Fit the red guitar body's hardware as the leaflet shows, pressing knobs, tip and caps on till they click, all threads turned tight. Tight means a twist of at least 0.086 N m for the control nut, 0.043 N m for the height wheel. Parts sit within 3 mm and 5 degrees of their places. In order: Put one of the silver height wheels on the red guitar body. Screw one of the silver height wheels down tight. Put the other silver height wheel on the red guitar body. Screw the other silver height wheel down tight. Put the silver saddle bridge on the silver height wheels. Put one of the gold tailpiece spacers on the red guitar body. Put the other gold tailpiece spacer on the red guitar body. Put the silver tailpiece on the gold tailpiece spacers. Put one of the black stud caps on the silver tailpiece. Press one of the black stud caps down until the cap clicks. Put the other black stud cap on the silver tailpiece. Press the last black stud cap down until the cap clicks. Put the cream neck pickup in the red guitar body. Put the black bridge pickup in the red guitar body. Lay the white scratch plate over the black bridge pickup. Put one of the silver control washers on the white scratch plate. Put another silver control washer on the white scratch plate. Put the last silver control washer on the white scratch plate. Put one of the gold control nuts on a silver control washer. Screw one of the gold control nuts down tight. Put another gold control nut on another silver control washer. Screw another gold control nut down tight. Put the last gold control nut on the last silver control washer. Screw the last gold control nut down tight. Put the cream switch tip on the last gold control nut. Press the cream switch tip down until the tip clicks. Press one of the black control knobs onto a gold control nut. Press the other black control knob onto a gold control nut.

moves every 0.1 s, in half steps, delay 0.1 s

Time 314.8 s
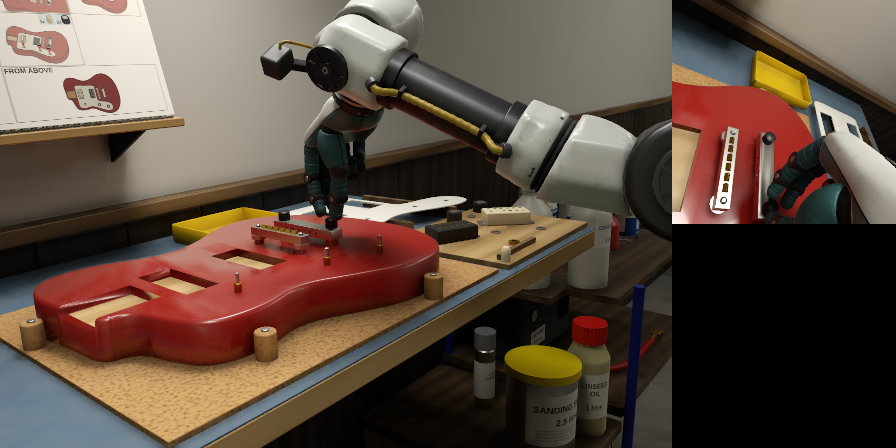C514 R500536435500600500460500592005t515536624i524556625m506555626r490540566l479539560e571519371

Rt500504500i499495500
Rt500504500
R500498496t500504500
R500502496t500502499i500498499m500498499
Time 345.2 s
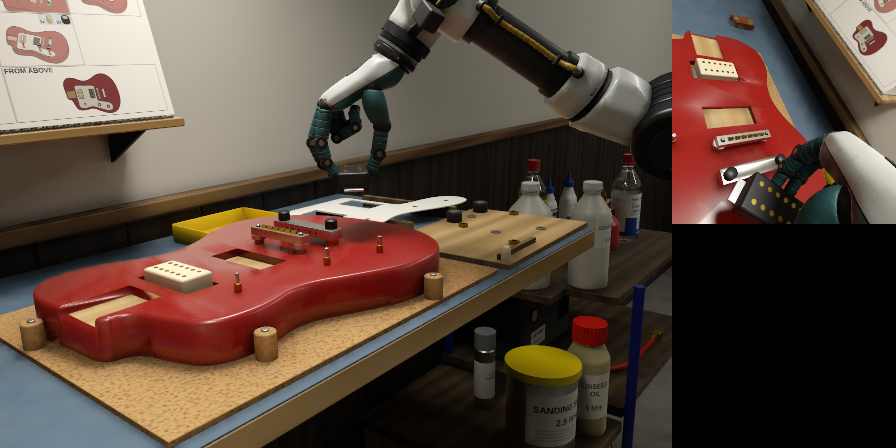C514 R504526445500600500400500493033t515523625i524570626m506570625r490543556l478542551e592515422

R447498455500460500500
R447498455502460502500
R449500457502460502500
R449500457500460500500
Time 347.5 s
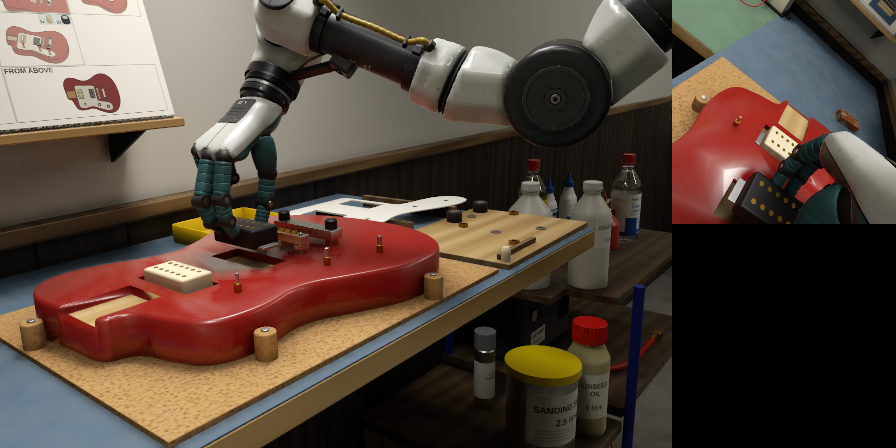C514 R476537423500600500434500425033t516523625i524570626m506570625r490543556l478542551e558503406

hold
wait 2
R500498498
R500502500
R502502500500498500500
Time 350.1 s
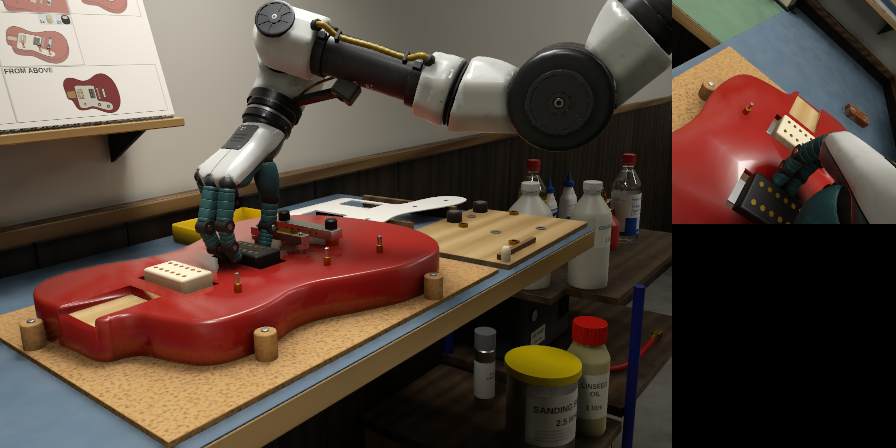C514 R476544424500600500434500425037t515520625i524572626m507572625r490543556l478542551e558504406

Rt500493500i500508500m500508500r500499502l500499502
Rt500494500i500505500m500505500r500498506l500499503
Rt500497500r500499504
Rr500497504l501499505
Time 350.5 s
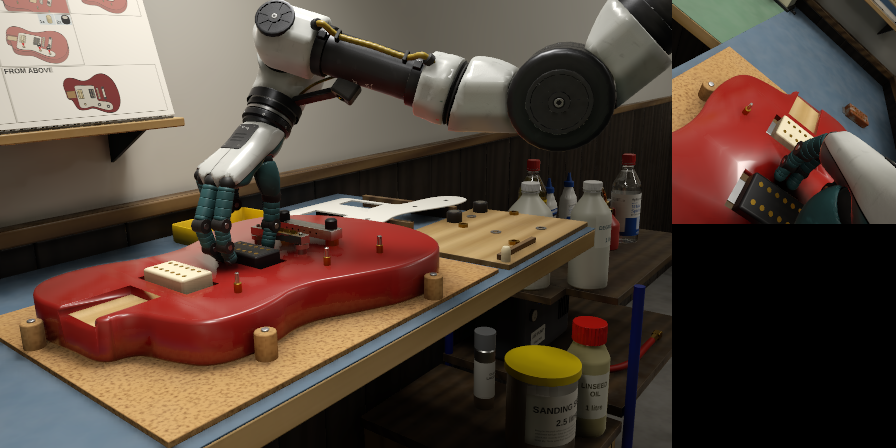C514 R476544423500600500434500425049t515515625i524578626m507578625r490542560l478541554e558504406

R502498498r500498504
Rt499500500l501499504
Rl500500502
Rr500500502l500500501
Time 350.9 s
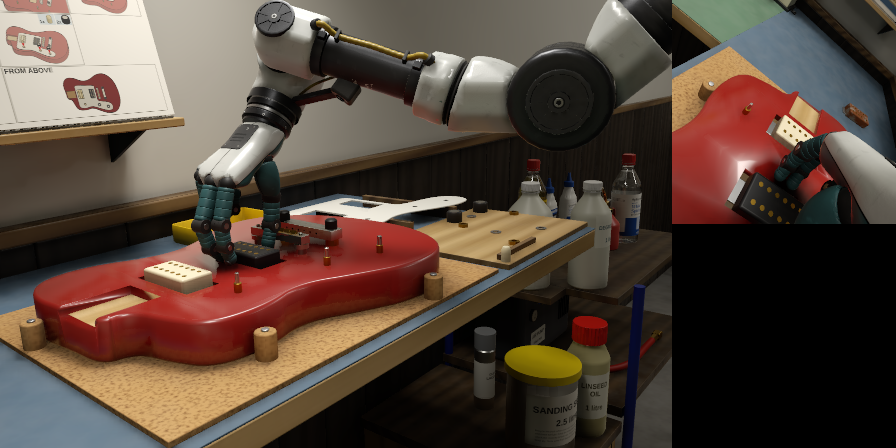C514 R476544424500600500434500425048t515515625i524578626m507578625r490539565l479539559e558504406

Rl500500501
R502494498t500498499i500502500m500502500r500501501
R500486498t500497499r500501501
R500476498
R502460498
R502452498t500500501
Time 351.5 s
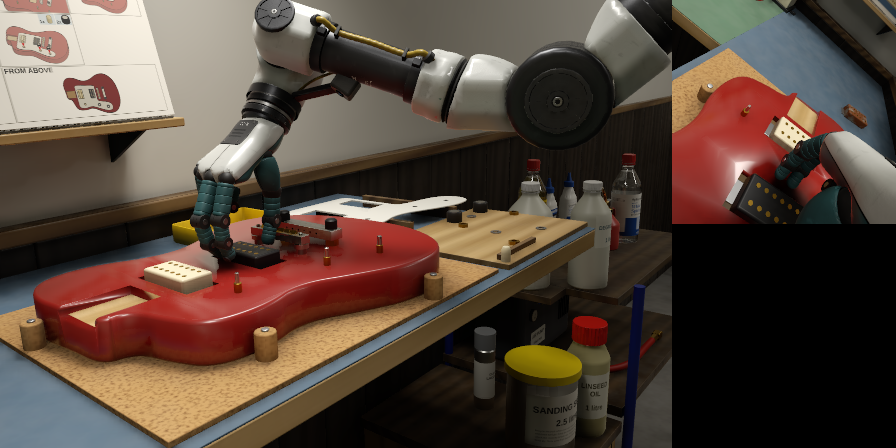C514 R476541424500600500434500425052t515513624i524580626m507580625r490540566l479539560e558503407

R504456500500504500500
R507466507500510500500
R514474520500514500500
R522478535500520500500
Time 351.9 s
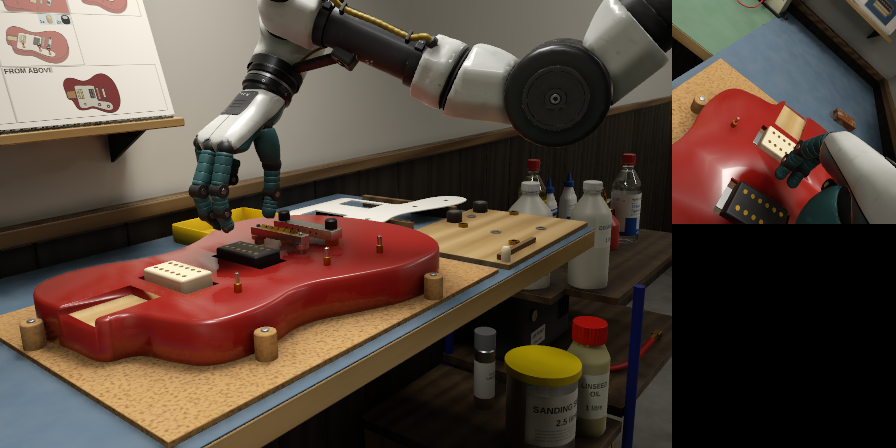C514 R476534424500600500432500427052t515513625i524580626m507580625r490540566l479539560e558503407

R530480550500526500500
R537482561500532500500
R542488570500536500500
R545490578500540500500
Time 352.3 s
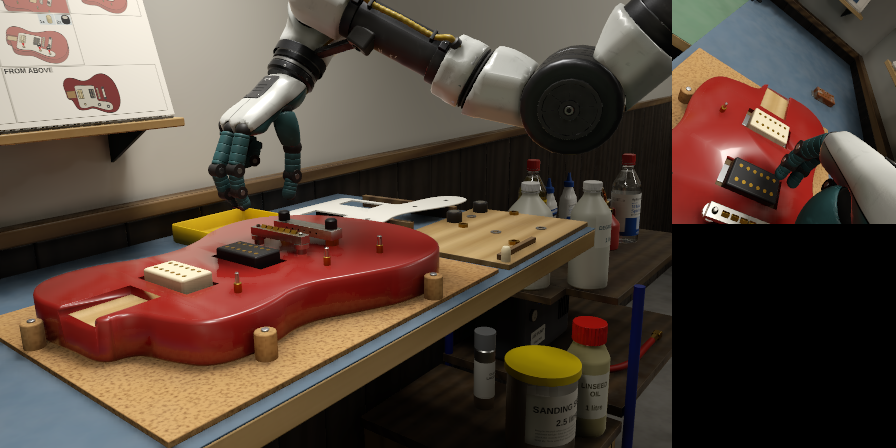C514 R483530436500600500418500442052t515513625i524580626m507580625r490540566l479539560e568506416

R547492580500540500500
R547492580500540500500
R547494578500540500500
R547496578500540500500
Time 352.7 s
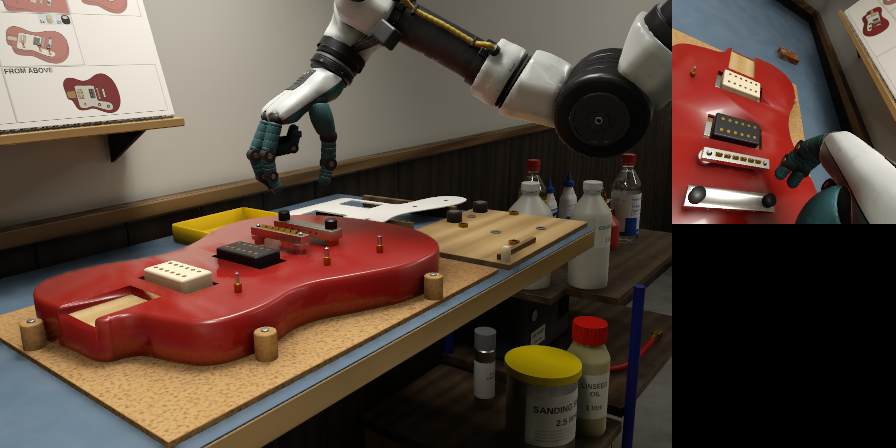C514 R491529451500600500406500465052t515513625i524580626m507580625r490540566l479539560e578507425

R547496578500540500500
R547496580502540500500
R547496580502540500500
R547498580500540500500
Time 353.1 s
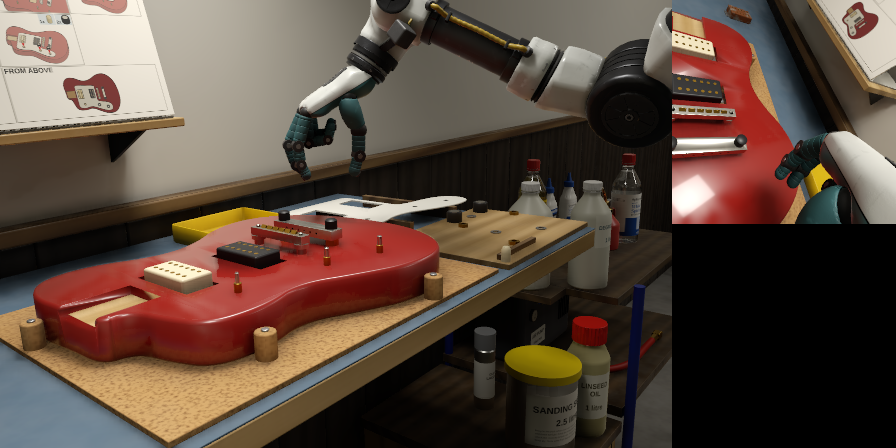C514 R502529470500600500400500496052t515513625i524580626m507580625r490540566l479539560e593505436

R547498580500540500500
R545500576502538500500
R544504572502536500500
R540508565500534500500
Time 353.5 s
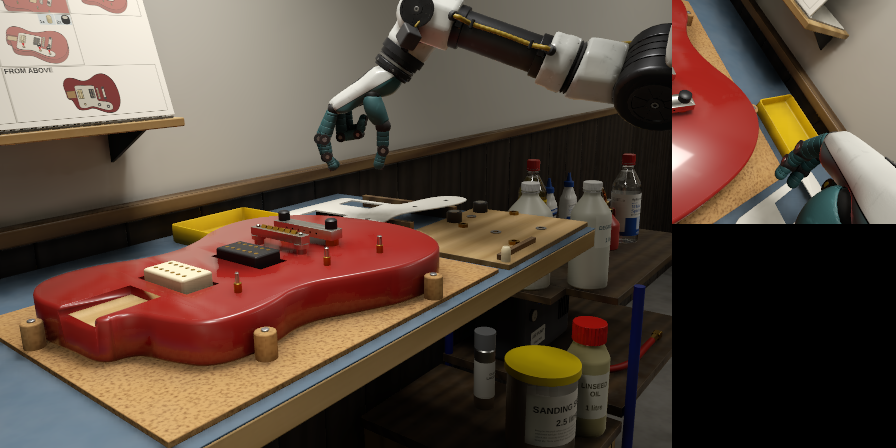C514 R512530487500600500403500524052t515513625i524580626m507580625r490540566l479539560e603500442

R535508559500532500500
R532512554502530498500
R528514548502526498500
R525518541502524500500
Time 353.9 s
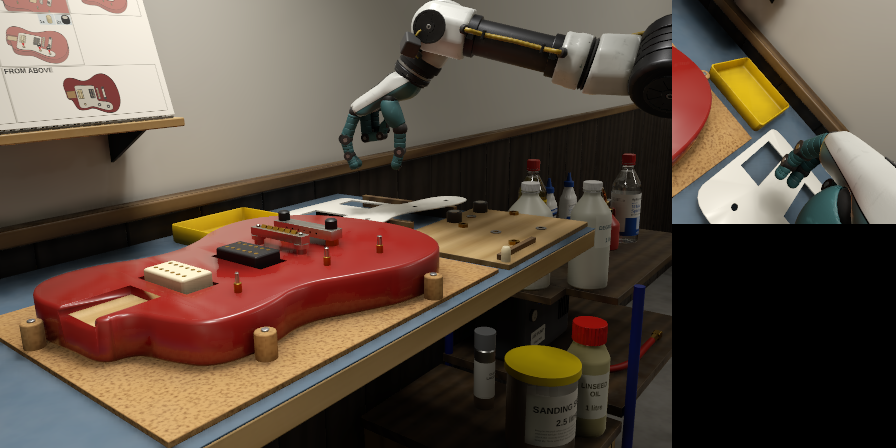C514 R519533499500600500411500545052t515513625i524580626m507580625r490540566l479539560e606498444

R524522537500522500500
R520526531500520500500
R515528524500520500500
R512530518502518500500
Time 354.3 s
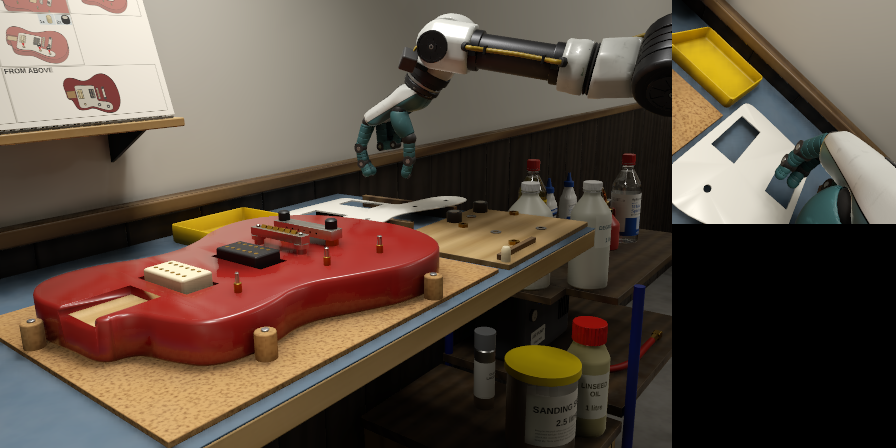C514 R523538507500600499419500558052t515513625i524580626m507580625r490540566l479539560e606499443

R509532511502518500500
R507532507502516500500
R504526502500512500500
R500514500500508500500
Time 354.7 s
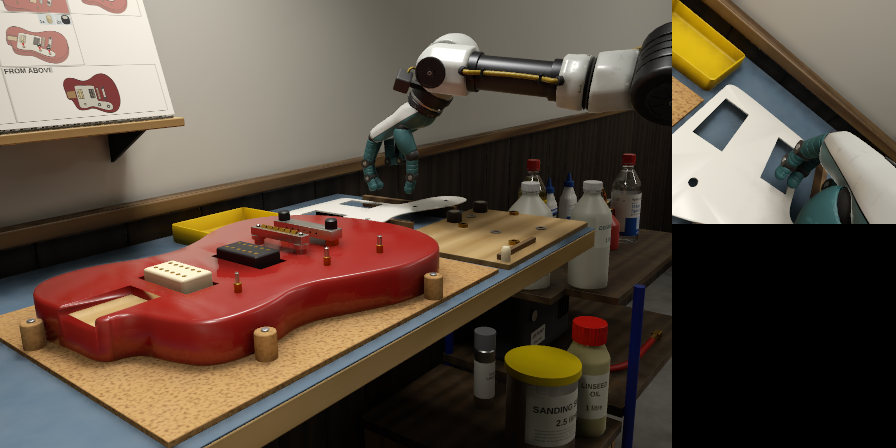C514 R525545510500600500426500568052t515513625i524580626m507580625r490540566l479539560e604502441

R500504498
R500500496
hold
hold
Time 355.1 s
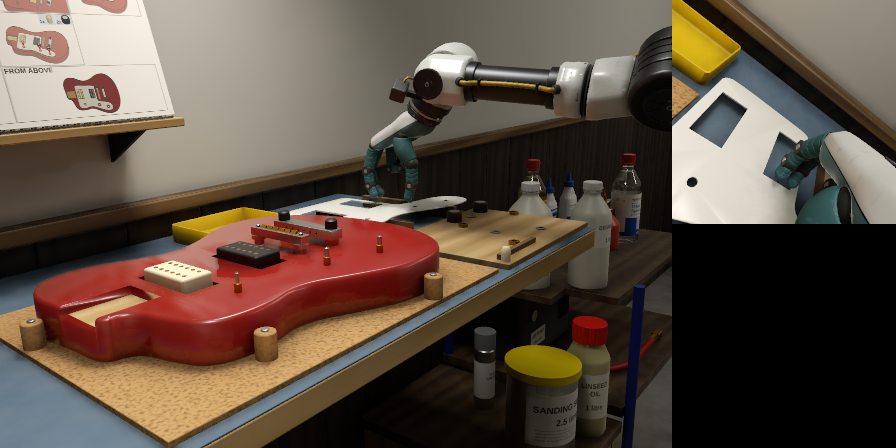C514 R525547510500600500428500570052t515513625i524580626m507580625r490540566l479539560e604502440

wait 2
R502500496502500500500
R502504496
R500504496
R500504498
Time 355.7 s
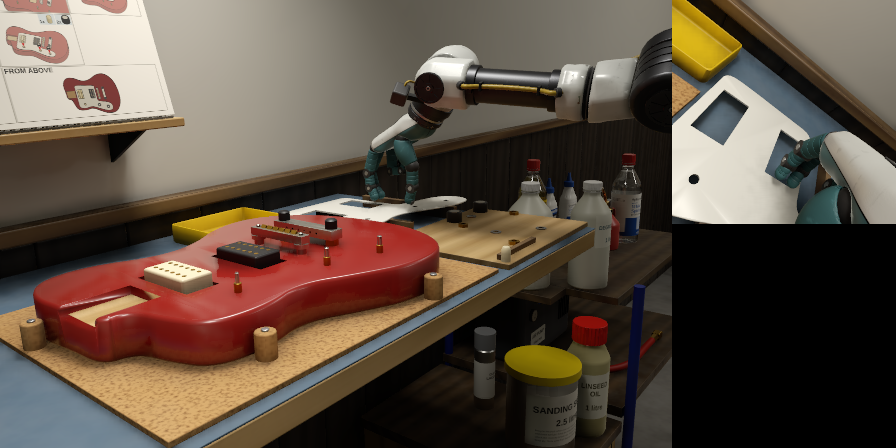C514 R525548510500600500428500570052t515513625i524580626m507580625r490540566l479539560e604503440

R500504498
R500506498
R500508498
R500508496
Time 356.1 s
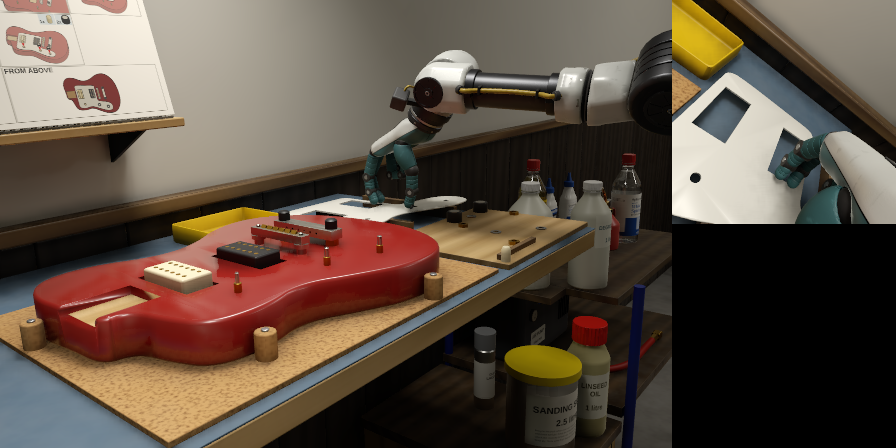C514 R525550510500600500428500570052t515513625i524580626m507580625r490540566l479539560e603503439

R502506496
R502506496
R500496498
hold
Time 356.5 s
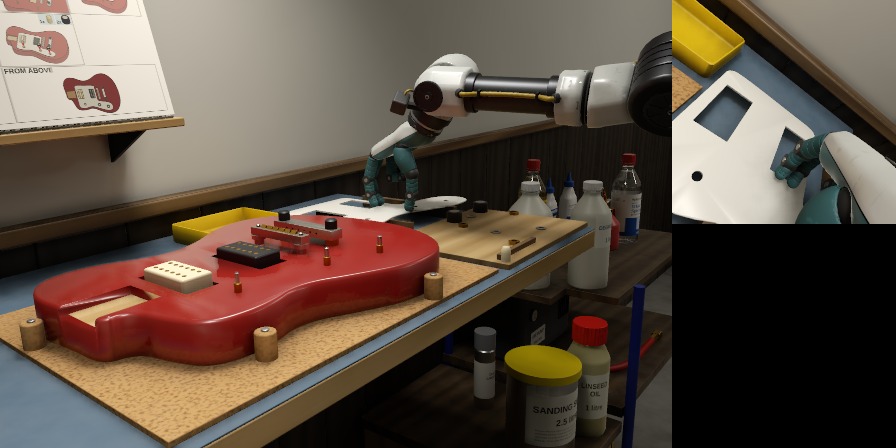C514 R525551510500600500428500570052t515513625i524580626m507580625r490540566l479539560e603504439

R500496498
hold
hold
hold
Rt500489500i500511500m499512500
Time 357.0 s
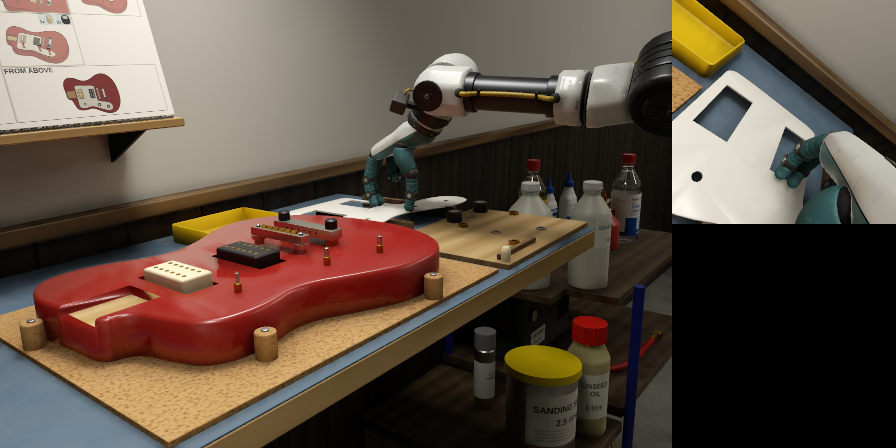C514 R525551510500600500428500570052t515513625i524580626m507580625r490540566l479539560e603504439

R502494498t500488500i500512500m500513500
Rm500511500
Rm500504500
Rm500501500
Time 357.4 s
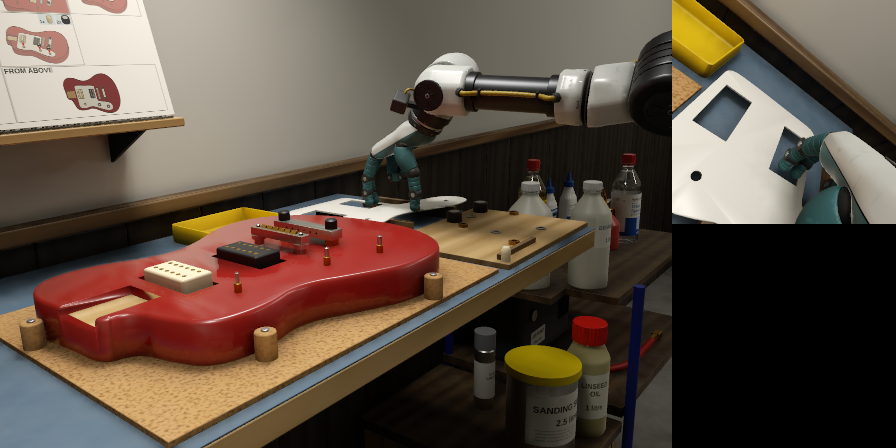C514 R525551510500600500428500570077t514501625i524592626m506593625r490540566l479539560e603504439

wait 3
R500498496
R500504496
R500508498
R500510498
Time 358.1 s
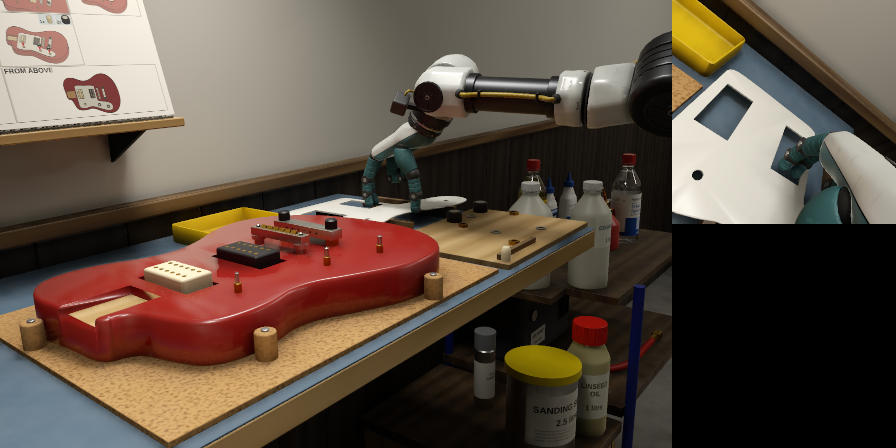C514 R525552510500600500428500570077t514501625i524592626m506593625r490540566l479539560e603504439

R500506498
hold
hold
Rt501503500i500496500m500495500
hold
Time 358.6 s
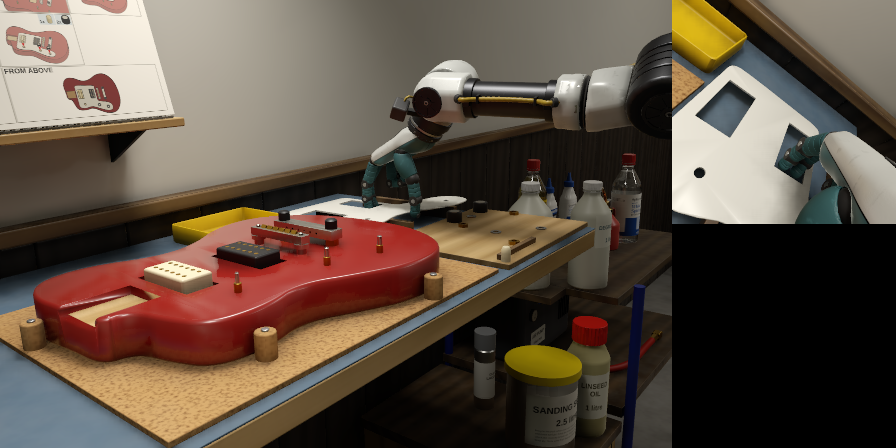C514 R525553510500600500428500570076t515501625i524592626m506593625r490540566l479539560e602504438

Rt500503500i500496500m500495500
Rt500504500i500496500m500495500
Rt500499500i500496500m500500499
Rt500502500i500499500m500499500
Rt500513500i499496500m500494499r500500498l500500498
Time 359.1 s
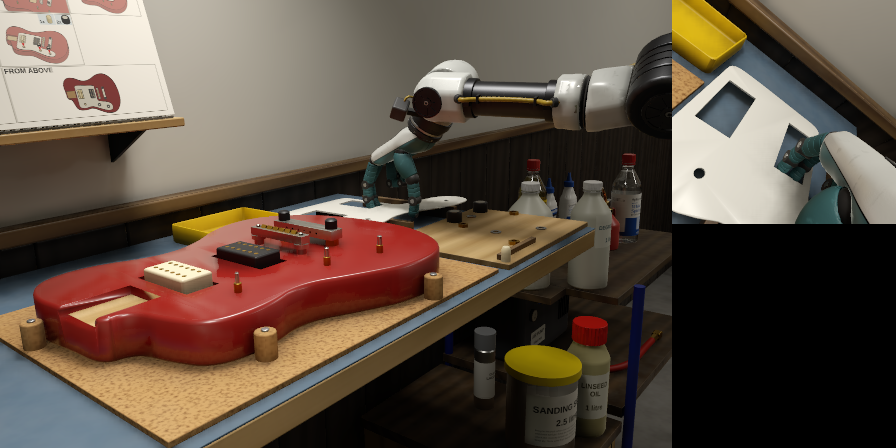C514 R525553510500600500428500570069t515503625i524587626m506588625r490540566l479539560e602504438

Rt501524499i499491500m500489499r500500497
Rt501527497i499488499m500487498l501500497
Rr500500497
Rt501526497i499486499m500485498r500500497l501501498
Rl500500498
Rr500500497l500500498
